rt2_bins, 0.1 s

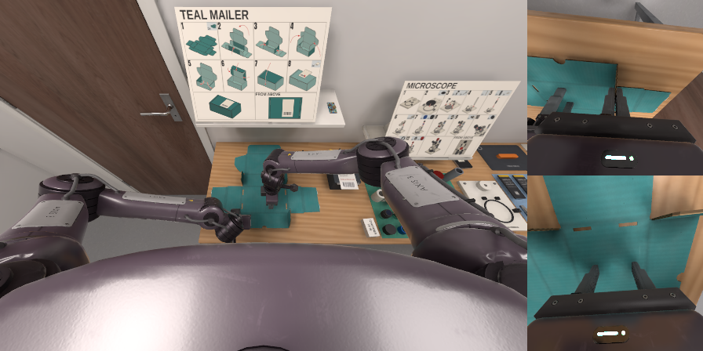R 426 -33 15, 0 0 -100, -100 1 0, 60. L 331 101 55, 42 0 -91, 1 100 0, 2. Base. Head 0 60. Camera 119 0 772, 50 0 -87, 0 -100 0

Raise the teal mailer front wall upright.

0 128 128 128 128 128 128 116 132 128 129 128 136 127 255 128 128 128 128 128
